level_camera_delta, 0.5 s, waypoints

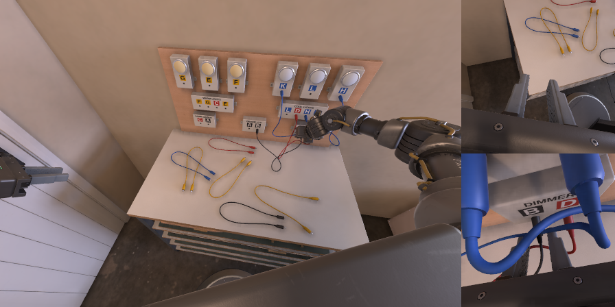R 361 620 629, 8 82 57, 99 0 -14, 25. L -477 408 266, 39 74 54, 82 0 -58, 25. Base. Head -13 50. Camera 745, 0 77 64, 100 0 0

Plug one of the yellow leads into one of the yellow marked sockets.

R475442385497451499500 L500500498499498500500 B500500500
